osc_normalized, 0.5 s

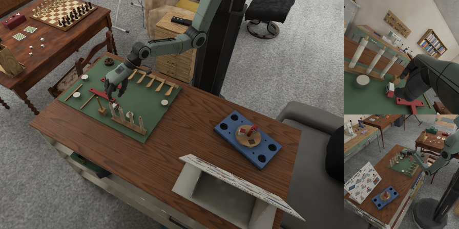R 670 -331 977, 32 -16 -93, 84 -41 36, 18, tips 19 30 149, 20 82 150, 8 53 89, -13 48 80. Base. Camera 1226 194 1851, -53 -20 -82, -38 92 2

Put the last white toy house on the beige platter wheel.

[0.044, -0.027, -0.037, 0.255, -0.003, -0.468, 0.68, 0.000, 0.000, 0.000, 0.000, 0.000, 0.000, 0.000, 0.000, 0.000, 0.000, 0.000, 0.000, 0.000, 0.000, 0.000]
